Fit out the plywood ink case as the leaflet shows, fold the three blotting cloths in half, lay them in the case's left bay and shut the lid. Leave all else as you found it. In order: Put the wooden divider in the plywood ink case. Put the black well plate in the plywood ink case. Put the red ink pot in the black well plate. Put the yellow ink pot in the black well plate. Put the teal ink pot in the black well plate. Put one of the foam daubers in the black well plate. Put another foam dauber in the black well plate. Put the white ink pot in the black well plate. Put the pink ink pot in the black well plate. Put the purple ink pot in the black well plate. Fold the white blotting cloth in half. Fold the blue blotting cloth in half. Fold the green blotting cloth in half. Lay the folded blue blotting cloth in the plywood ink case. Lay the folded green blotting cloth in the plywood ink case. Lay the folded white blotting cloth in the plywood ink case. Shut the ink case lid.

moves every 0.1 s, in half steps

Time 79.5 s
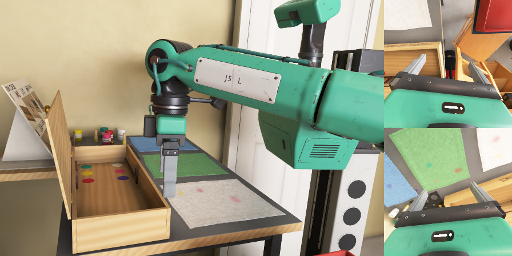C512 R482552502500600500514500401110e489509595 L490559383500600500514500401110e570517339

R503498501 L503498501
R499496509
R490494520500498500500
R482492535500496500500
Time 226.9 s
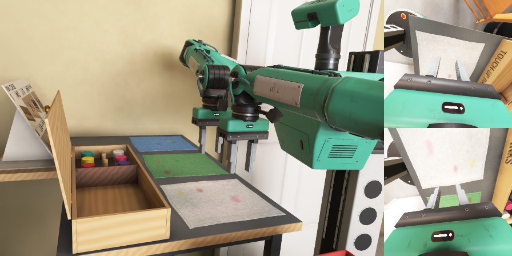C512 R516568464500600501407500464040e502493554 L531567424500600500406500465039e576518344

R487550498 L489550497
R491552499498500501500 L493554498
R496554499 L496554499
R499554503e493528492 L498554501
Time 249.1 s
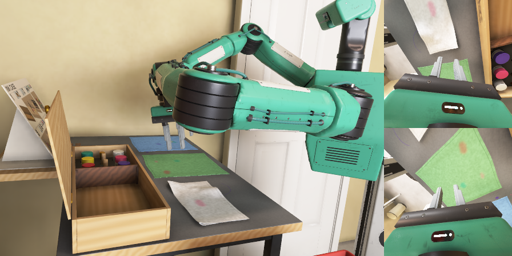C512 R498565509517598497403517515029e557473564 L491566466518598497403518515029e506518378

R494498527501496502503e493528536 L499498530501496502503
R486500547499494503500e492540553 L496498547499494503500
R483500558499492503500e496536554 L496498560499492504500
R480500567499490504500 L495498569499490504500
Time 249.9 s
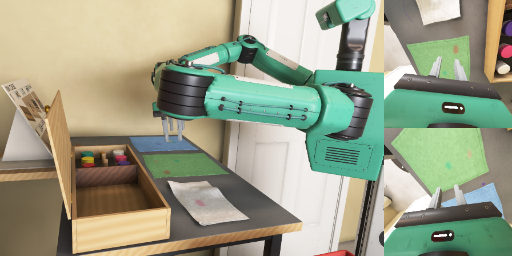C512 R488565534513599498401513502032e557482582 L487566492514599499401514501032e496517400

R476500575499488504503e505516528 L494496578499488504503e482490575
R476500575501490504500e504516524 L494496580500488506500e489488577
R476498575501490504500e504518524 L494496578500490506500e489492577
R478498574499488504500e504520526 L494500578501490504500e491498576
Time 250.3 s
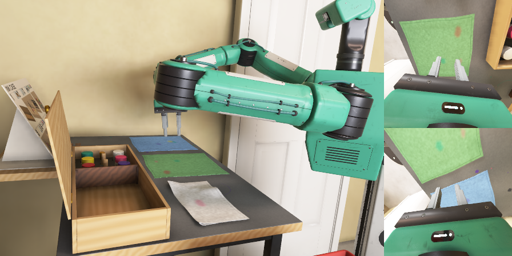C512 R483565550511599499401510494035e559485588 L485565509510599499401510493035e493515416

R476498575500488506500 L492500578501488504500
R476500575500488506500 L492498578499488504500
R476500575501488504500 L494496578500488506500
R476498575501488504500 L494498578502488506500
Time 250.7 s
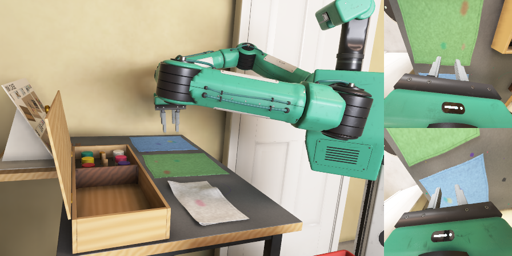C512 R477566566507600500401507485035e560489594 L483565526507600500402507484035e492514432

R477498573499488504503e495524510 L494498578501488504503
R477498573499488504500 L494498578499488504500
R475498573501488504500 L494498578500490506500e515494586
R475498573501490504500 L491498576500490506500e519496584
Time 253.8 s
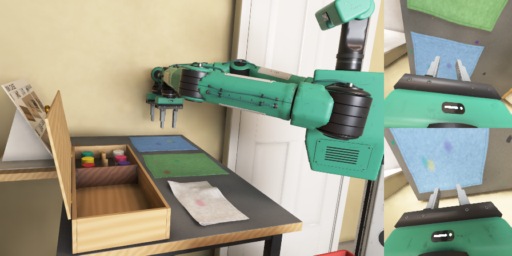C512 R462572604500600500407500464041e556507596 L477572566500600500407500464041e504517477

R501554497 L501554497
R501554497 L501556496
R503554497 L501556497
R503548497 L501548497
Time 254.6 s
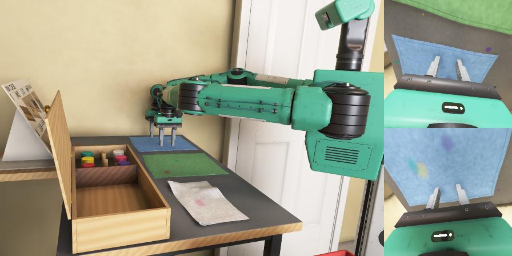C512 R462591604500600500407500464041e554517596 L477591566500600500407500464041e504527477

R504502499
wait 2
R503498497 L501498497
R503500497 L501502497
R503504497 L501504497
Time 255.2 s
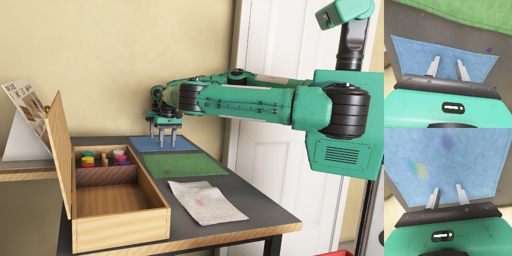C512 R462592604500600500407500464041e554517596 L477592565499600500407499464041e504527476

R501504497 L501506497
R502504499 L501504497
R503504497 L501504497
R505504496 L501504497
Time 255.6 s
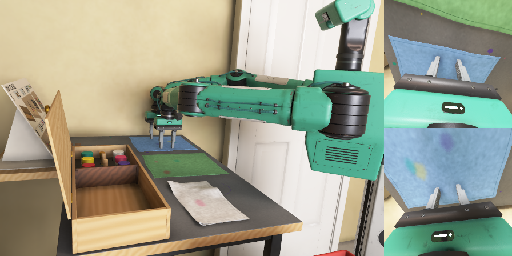C512 R462593604500600500407500465041e554518596 L477593565499600500407499464041e504528477

R503506497500500500497 L502506499
R503506497500500500496 L502506499500500500497
hold
R503506497499498498503
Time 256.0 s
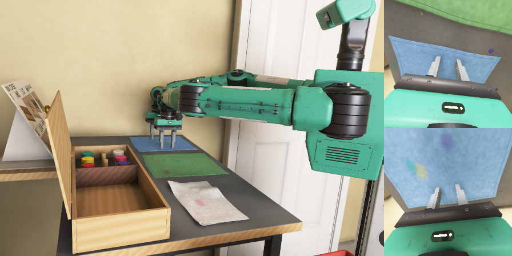C512 R462593604499600501406500465037e554518596 L477593566500600500407500464038e504529477

hold
R503506497500500500500
hold
hold
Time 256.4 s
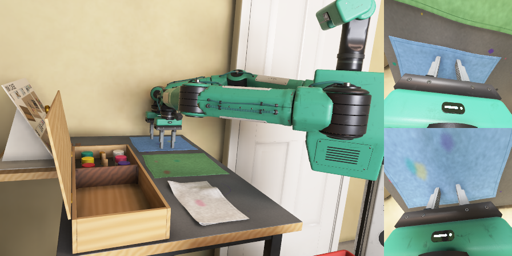C512 R462593604499600501407500464040e554518596 L477593566500600500407500464038e504529477

hold
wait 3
R503506497500500500495 L501504497500500500497
hold
hold
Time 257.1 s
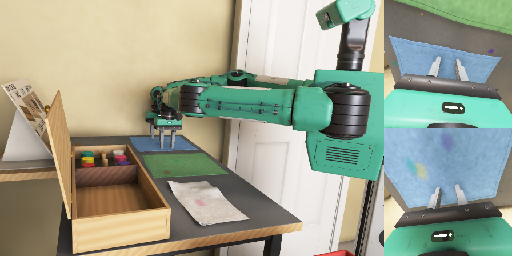C512 R462593604499600501407500464036e554518596 L477593566500600500407500464036e504529477

L501506497
R503506497499500498496 L501506497500500500496
hold
R503504497500500500496 L499504498500500500495
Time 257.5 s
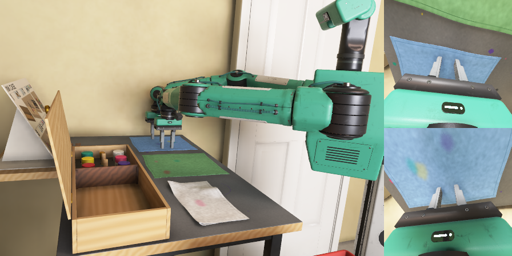C512 R462593604500600500407500464028e554519596 L477593566500600500407500464028e504529477

R503506497
R503506497500500500495 L501506497501500502496
hold
R503506497500498500496 L501506497500500500495
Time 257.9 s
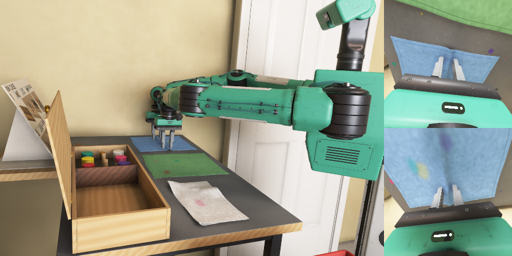C512 R462593604499600500407500465021e554519596 L477593566499600500407499464019e504529477

hold
R503506497500500500495 L499504498500500500496
hold
R503506497499500498496 L501506497500500500496
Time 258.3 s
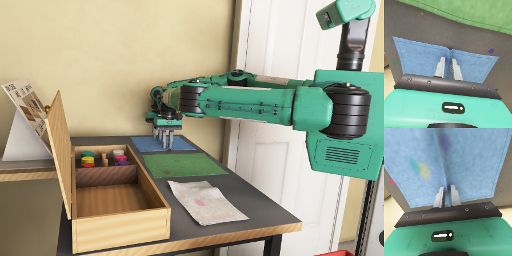C512 R462593604499600501407500464012e554518596 L477593566500600500407500464012e504529477

hold
R503506497500500500496 L501506497500500500496
hold
R503506497500500500497 L501504497500500500497
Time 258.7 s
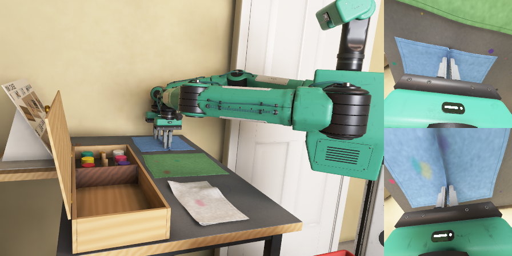C512 R462593604499600500407500464002e554518596 L477593566500600500407500464002e504529477

hold
L501506497
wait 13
L501504497
hold
L501506497
hold
hold
hold
hold
hold
hold
hold
hold
hold
R503508497
hold
R503506497
hold
hold
hold
hold
hold
L501504497
hold
L501506497
hold
hold
hold
hold
hold
hold
hold
hold
hold
R503508497
hold
R503506497
hold
hold
hold
hold
hold
R501500497 L501498496
R501492496 L499492496
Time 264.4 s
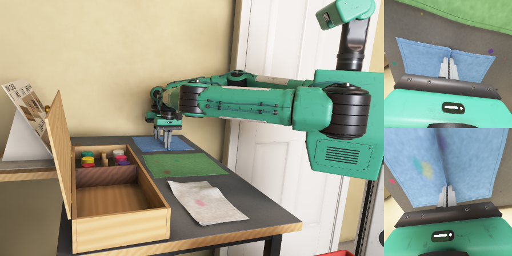C512 R462593604500600500407500464002e554519596 L477593565500600500407500464002e504529477

R500480494 L498480494
R499468492 L498468492
R499460492500500500500 L497460490
R497456490 L495458491
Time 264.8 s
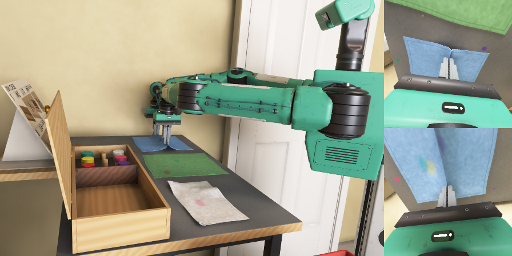C512 R461586603500600500407500464002e554516596 L476587564500600500407500464002e503526476

R497458490 L495458491
R495460491 L495458491
R494460489 L493458490
R494458487 L492460488
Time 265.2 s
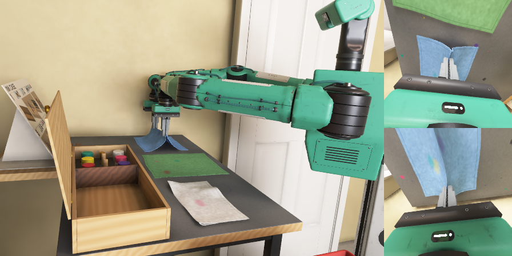C512 R459578602500600500407500464002e553513593 L474578563500600500407500464002e503522474

R493460485 L491462484e500478494
R490464482 L489464485501500502500
R488464481498500501500 L486464482
R488464481499500503500 L485466480499500503500
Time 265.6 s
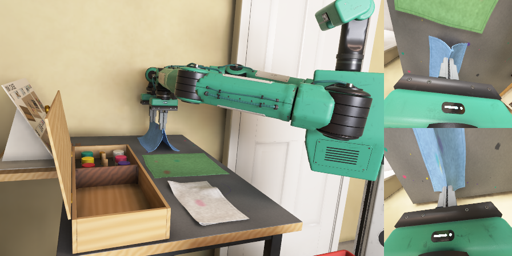C512 R456570599500600499407499464002e550512588 L471571560499600500407499464002e502517472

R487466479 L483464480
R489466478501500502500 L486466482499502503500
R490472482501500502500 L488470481
R495476485501500502500 L491476484501500502500
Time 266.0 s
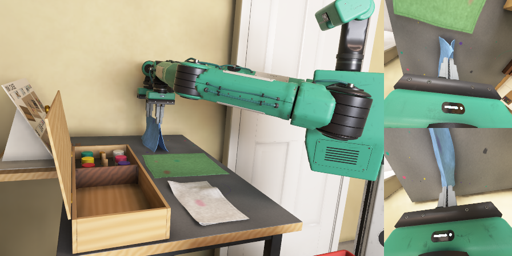C512 R452564595498600499407498464002e546514578 L468564557497600499406497465002e501514469

R501484485499500503500 L492482488
R507486489 L495488491
R509492495 L501492496498500501500
hold
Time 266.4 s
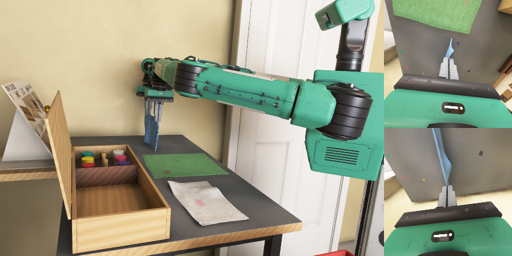C512 R451562594497600498407497464002e544514574 L466562555497600499406497465002e501513468

L501498497
Re504500505
hold
hold
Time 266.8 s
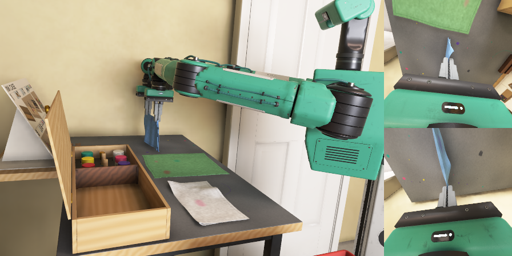C512 R451562594497600498407497464002e545513575 L466562555497600499407497465002e501512468

hold
hold
hold
hold
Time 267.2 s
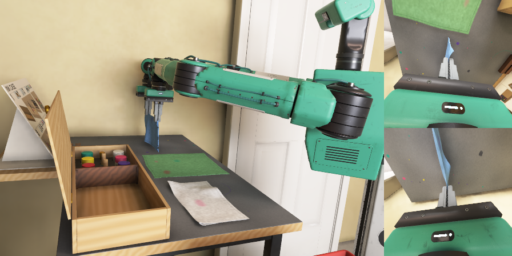C512 R451562594497600498407497464002e545513575 L466563555497600499407497465002e501512468

hold
hold
hold
hold
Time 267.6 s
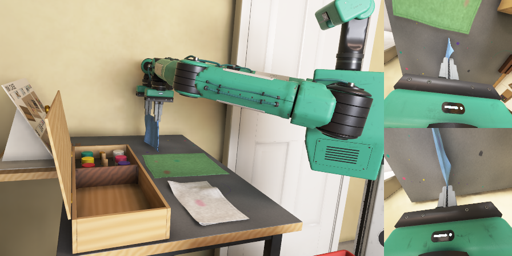C512 R451562594497600498407497464002e545513575 L466562555497600499407497465002e501512468

hold
hold
hold
hold
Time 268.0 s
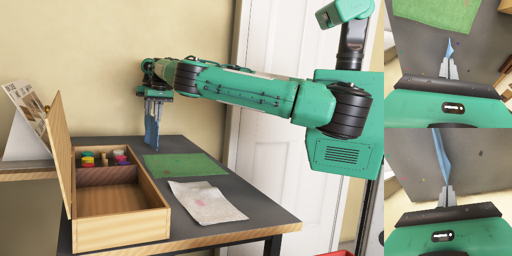C512 R451562594497600498407497464002e545513575 L466562555497600499407497465002e501512468

hold
hold
hold
R513500500501500502500 L506500500501500502500
R515504501 L511504501
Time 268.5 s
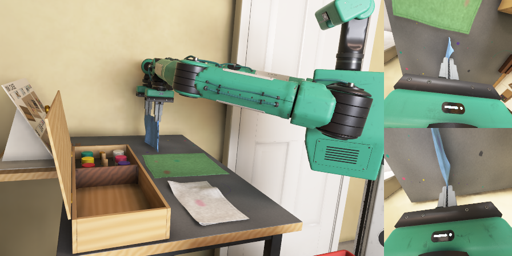C512 R452562594497600499407497464002e546512577 L467563555496600499406496465002e501512468

R519504506499500504500 L516506503499498504500
R523508505499500504500e526478548 L518508505497498505500
R526508508498500507500 L520508504497500505500
R527510506498500507500 L523510505499500504500
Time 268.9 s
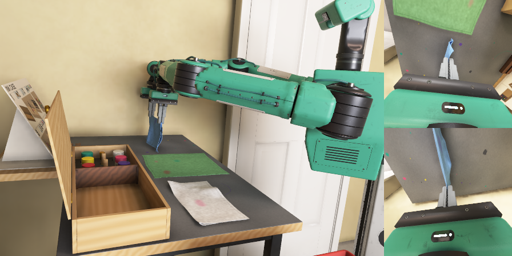C512 R456565595493600498407493464002e553506590 L470565557493600498407493464002e501513468

R527510506497500505500 L525512507499500504500
R527512506497500505500 L525514507497500505500
R525514507497500505500 L525512507498500507500
R525512507498500507500 L523512505498500507500
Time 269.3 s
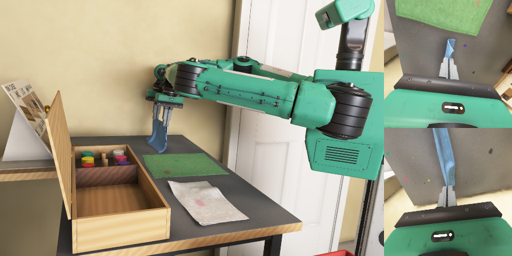C512 R461568597489599497407489464002e560503600 L475568559489599496407488464002e501513469

R523512505498500507500 L523514505497500505500
R523512505497500505500 L523516505499500504500
R523516505497500503500 L523516505499500504500e505502509
R523516505497500505500 L520514504499500504500
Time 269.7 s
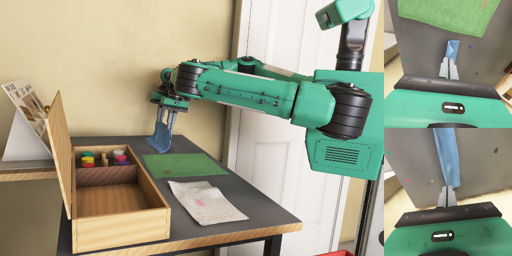C512 R465571599486599495408485465002e565502607 L479572560485599495408485464002e501514470

R523516505e516500518 L523514505497500505500
R523514505499500504500 L523516505497500505500
R520516504499500504500 L522518503499500504500
R521518506497500505500 L520518502499500504500
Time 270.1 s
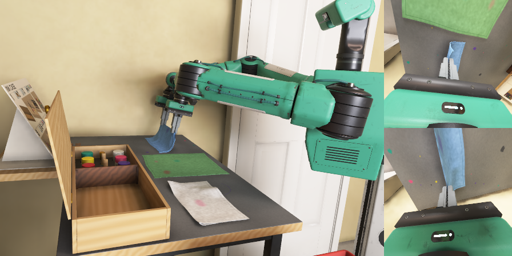C512 R469575600482598494408481465002e570501612 L484576562482598494408481465002e502514472

R520518504497500505500 L518518505497500505500
R520516504497500505500 L518518505497500505500
R518518505499500504500 L520518504499500504500
R518518505499500504500 L520518504499500504500
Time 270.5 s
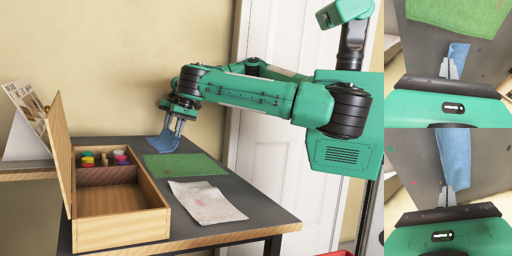C512 R473580602479597493409478465002e575502617 L488580563479597493409477465002e503516474

R520518502497500505500 L518518503499500504500
R520518502497500505500 L518520503497500505500
R520520504499500504500 L518520505497500505500
R518522505499500504500 L520522504499500504500
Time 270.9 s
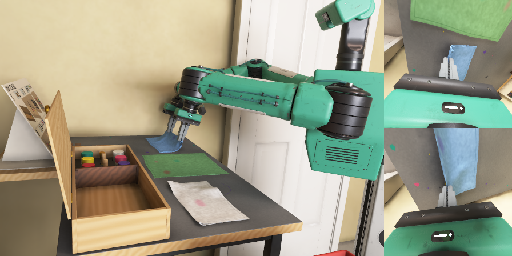C512 R477584603476597491410474465002e579504621 L491584565475596491410474465002e504518477

R518522505 L520520504
R518518503499500503500e509506508 L518518503499500503500
R516514503 L513516502
R514510506 L511514503
